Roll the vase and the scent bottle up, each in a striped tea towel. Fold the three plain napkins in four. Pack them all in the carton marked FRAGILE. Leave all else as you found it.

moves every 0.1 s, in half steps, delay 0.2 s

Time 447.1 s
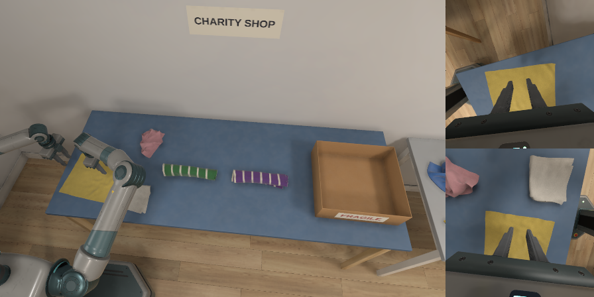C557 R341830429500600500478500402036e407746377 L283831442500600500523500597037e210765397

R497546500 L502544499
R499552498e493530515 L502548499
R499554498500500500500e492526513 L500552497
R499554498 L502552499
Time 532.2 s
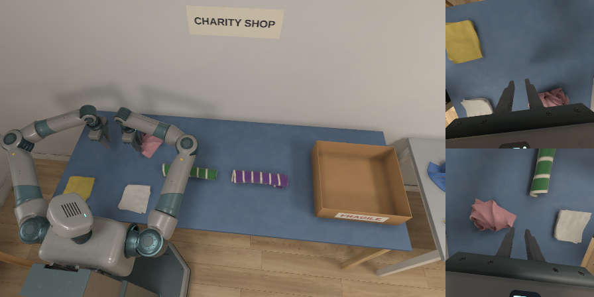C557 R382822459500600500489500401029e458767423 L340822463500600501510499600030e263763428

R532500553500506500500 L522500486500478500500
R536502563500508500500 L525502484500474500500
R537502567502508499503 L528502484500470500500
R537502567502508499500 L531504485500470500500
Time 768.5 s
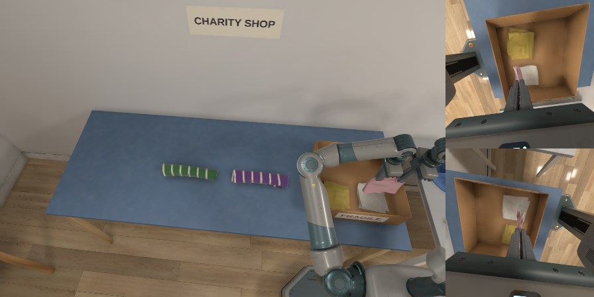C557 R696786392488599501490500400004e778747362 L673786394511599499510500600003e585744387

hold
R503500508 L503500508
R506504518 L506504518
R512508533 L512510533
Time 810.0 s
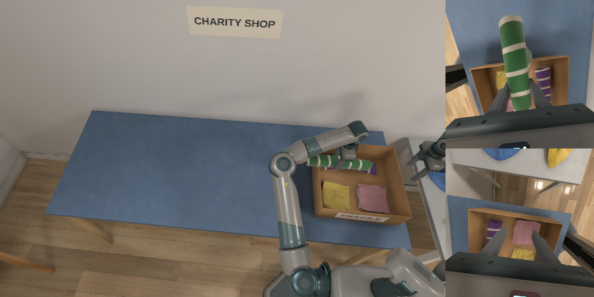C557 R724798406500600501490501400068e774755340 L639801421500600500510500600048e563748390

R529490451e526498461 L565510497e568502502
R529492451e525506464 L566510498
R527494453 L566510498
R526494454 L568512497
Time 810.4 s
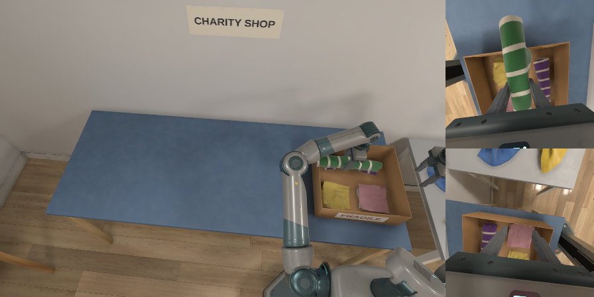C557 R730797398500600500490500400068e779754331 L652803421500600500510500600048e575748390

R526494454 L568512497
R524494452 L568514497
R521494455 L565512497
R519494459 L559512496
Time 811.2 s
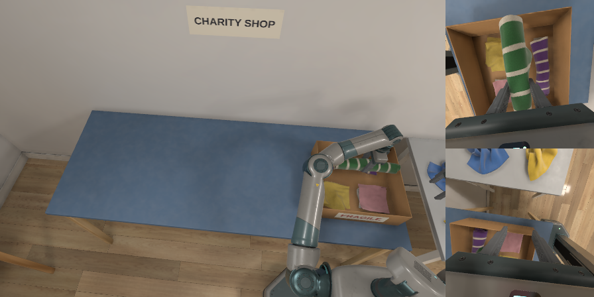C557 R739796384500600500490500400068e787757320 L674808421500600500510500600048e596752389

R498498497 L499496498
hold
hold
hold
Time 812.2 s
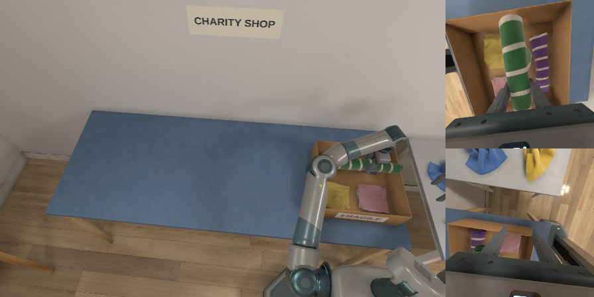C557 R739796382500600500490500400068e787757319 L677808421500600500510500600048e598752388

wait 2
L498502497
L498510497
L496520498
L497528500
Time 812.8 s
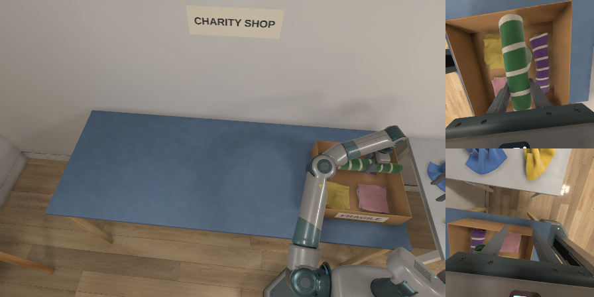C557 R739796382500600500490500400068e787757319 L677809421500600500510500600048e598752388

L499536498
L499538498
L498540497
L498540497
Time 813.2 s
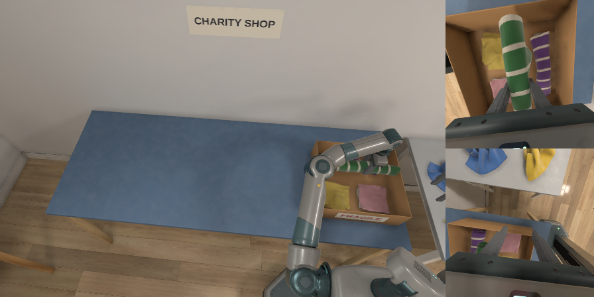C557 R739796382500600500490500400068e787757319 L677816421500600500510500600048e597756390

L499540498
L499538498e509522506
L499540498498500501500e510522503
L499538498e507522502
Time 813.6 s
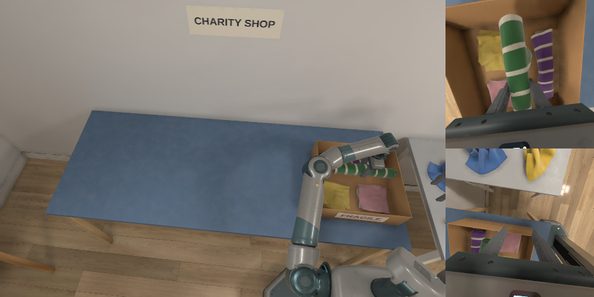C557 R739796382500600500490500400068e787757319 L677823421500600500510500600048e597760391

L499540498e505526504
L499540498e502524503
L497540500e504528505
L497540500e504530505
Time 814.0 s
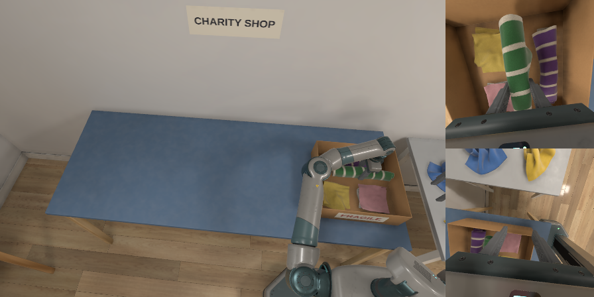C557 R739796382500600500490500400068e787757319 L677832422500600499510501600048e597764392

L497540500e502526503
L497542500e505528504
L498538501
L498536504
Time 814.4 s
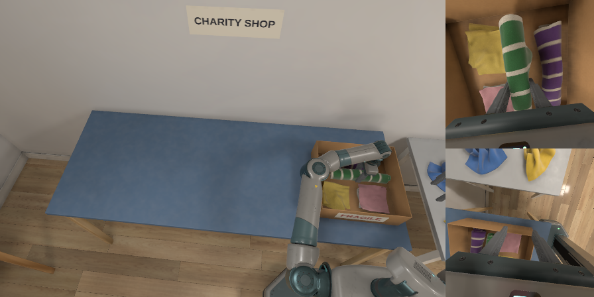C557 R739796382500600500490500400068e787757319 L677840422500600499510501600048e597769393

L498534511
L500532520
L501530524
L502530526
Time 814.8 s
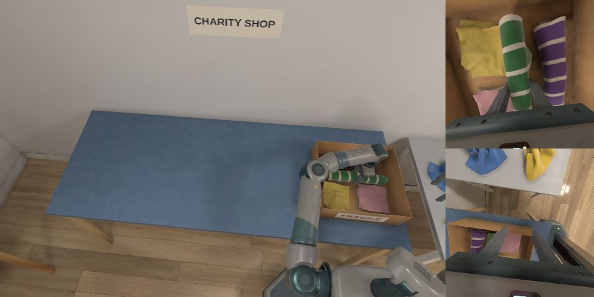C557 R739796382500600500490500400068e787757319 L677846424500600499510501600048e597772393

L499528523
L500526520
L500522513
L499516508
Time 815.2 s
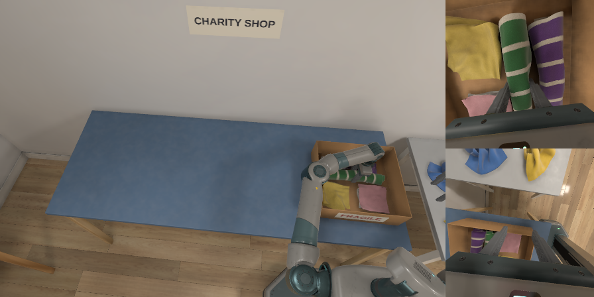C557 R739796382500600500490500400068e787757319 L677853429500600499510501600048e600778393

hold
L498502501
hold
hold
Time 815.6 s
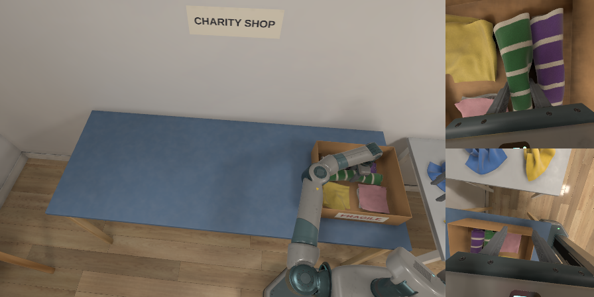C557 R739796382500600500490500400068e787757319 L678855430500600499510501600048e601780393

hold
hold
L498498497502500499518
hold
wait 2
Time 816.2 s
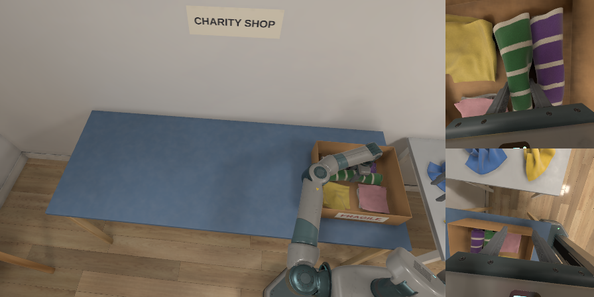C557 R739796382500600500490500400068e787757319 L678855430500600500510500600066e601780393

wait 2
L499490498
L499480498
L499466498
L499456498e509474496
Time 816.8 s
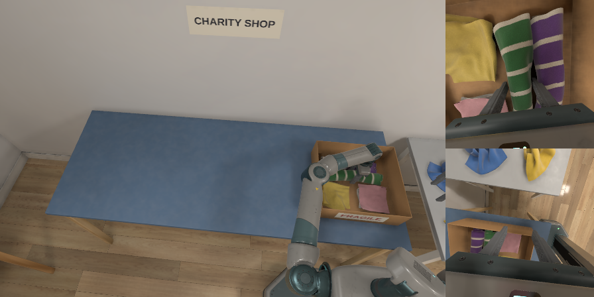C557 R739796382500600500490500400068e787757319 L678854430500600500510500600066e601779393

L497446500501500502500
L496442498
L498440497
L498440497
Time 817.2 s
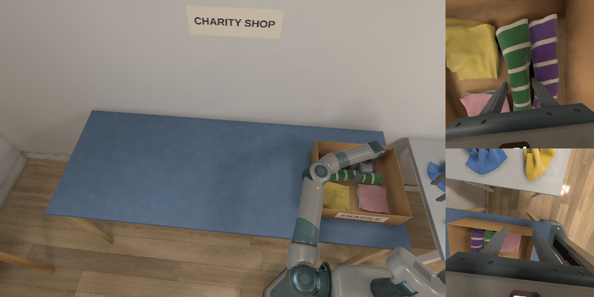C557 R739796382500600500490500400068e787757319 L678847430500600500510500600066e601774392

L495442496
L495440496
L492442493
L491440492e502468493
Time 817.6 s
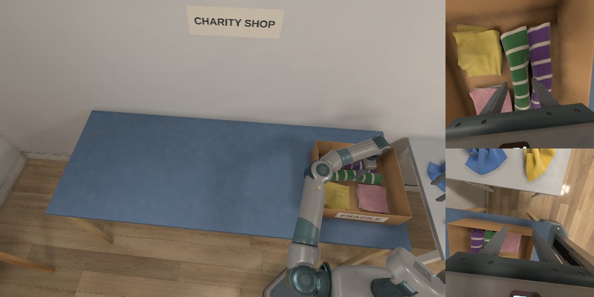C557 R739796382500600500490500400068e787757319 L678836430499600500510500600066e601768391

L488442491e500466493
L487442490e498470494
L487444490e498472494
L487448490e498474494
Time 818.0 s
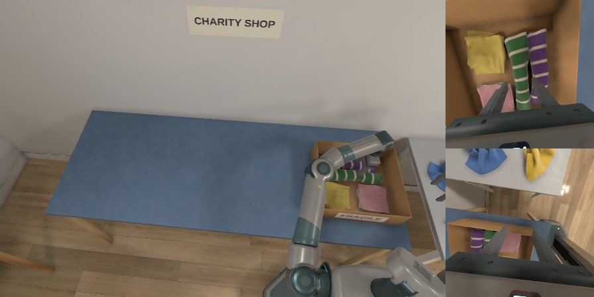C557 R739796382500600500490500400068e787757319 L676826429499600501510500600066e600762391

L488458491
L491470492
L494482495
hold
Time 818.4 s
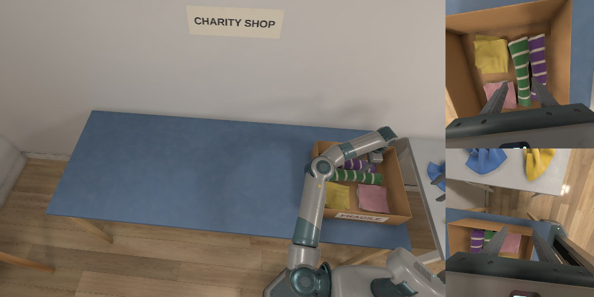C557 R739796382500600500490500400068e787757319 L675818428499600500510500600066e598758390

hold
hold
R495496496500500500503 L490492493500500500503
R492496496500500500508 L481482484500500500509
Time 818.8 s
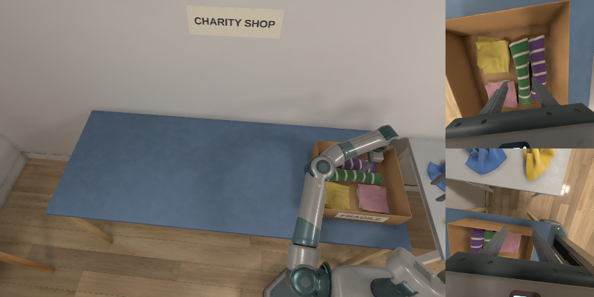C557 R739796382500600500490500400068e787757319 L674816427499600500510500600066e598757390

R486494495 L468470477
R482492493500500500507 L459462468499500498507
R480490490 L451456464
R477490489500500500507 L446454460497500500507
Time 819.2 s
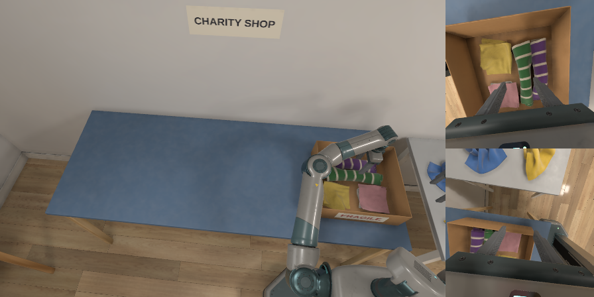C557 R737795382500600500490500400083e787757319 L670812424499600500510500600082e592754390

R477490489e494488505 L442456458e440470497
R476492491500500500506 L439460458498502501506
R474492489 L439464458
R473492490500500500503 L439470458499500498504
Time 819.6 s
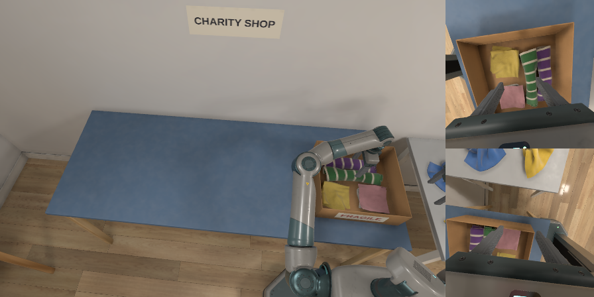C557 R734794380500600500490500400096e786755320 L660804417500600500510500600095e580748390

R473492490 L437474459
R473494490500500500504 L436478460497500500504
R472494489 L435478459498500501500
R473494487500500500504 L435478459498500501504e439486488
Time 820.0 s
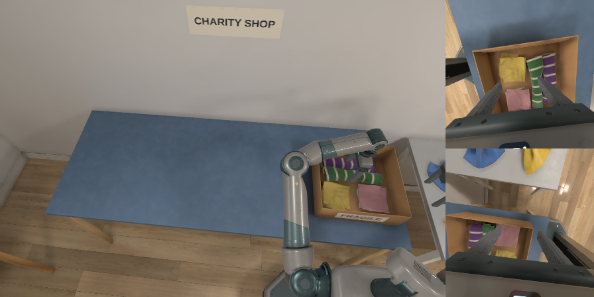C557 R729793379500600500490500400103e785754321 L649799410501600500510500599103e567745389

R472494489 L435478459e438486486
R470494490500500500504 L432480458498500501504e437488485
R469494488 L432482458
R469494488500500500504 L430484459500500500504
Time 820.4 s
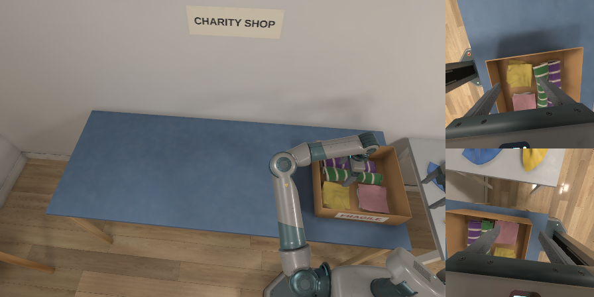C557 R724792377500600500490500400111e783752323 L637796403500600500510500599111e555743386

R469494488 L430484459
R466494488500500500504 L429486458498500501504
R466494488 L427486459
R466494488500500500504 L426488460498500501504
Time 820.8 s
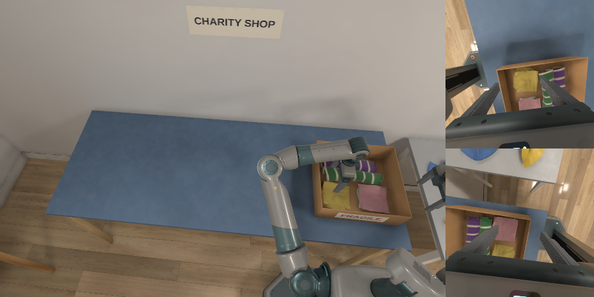C557 R719792375500600500490500400119e782750325 L625793396500600500510500599119e542742382

R466494488 L426488460e431500471
R463496487500500500503 L426490460500500500503e432500468
R466496488 L429492461e435504469
R469496488e487484510 L434496464e440508472
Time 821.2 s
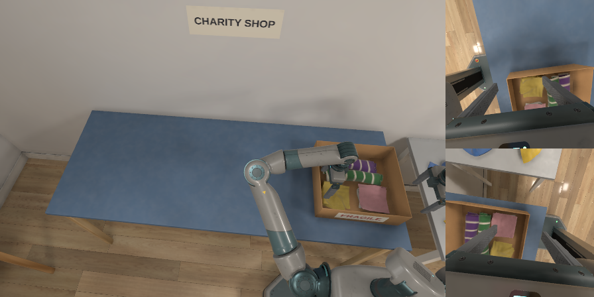C557 R713791373500600500490500400126e780748327 L612791389500600500510500599126e529742377

R474498489 L447498472
R480498493 L459498478
hold
L490498493498500501500
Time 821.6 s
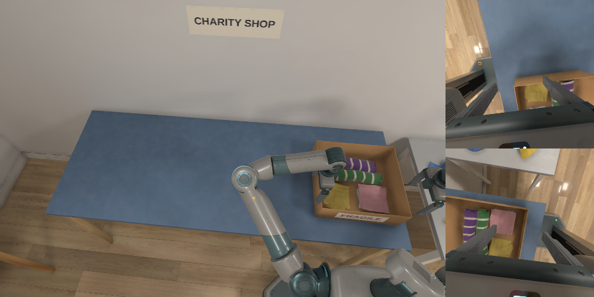C557 R708791371500600500490500400126e778745328 L602791384500600500510500599126e520743372

L498498497
hold
hold
R498498497
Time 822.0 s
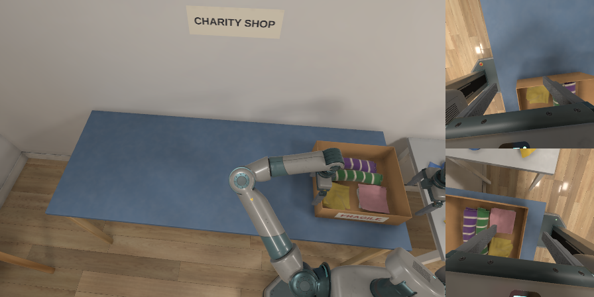C557 R708791372500600500490500400126e777745329 L600791383500600499510501599126e519743372

hold
hold
hold
hold
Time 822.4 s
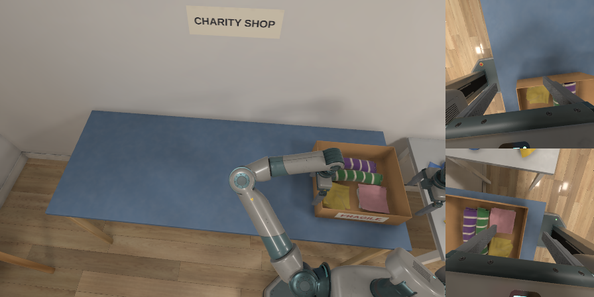C557 R707791371500600500490500400126e777745329 L600791383500600499510501599126e519743372

hold
hold
hold
hold
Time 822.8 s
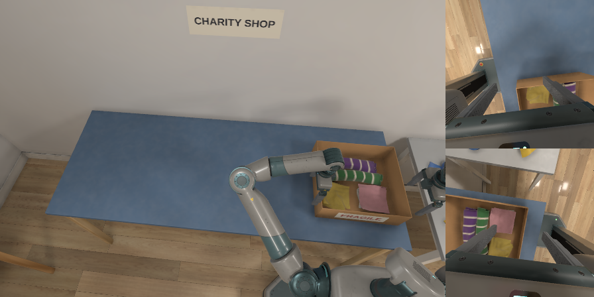C557 R707791371500600500490500400126e777745329 L600791383500600499510501599126e519743372

done
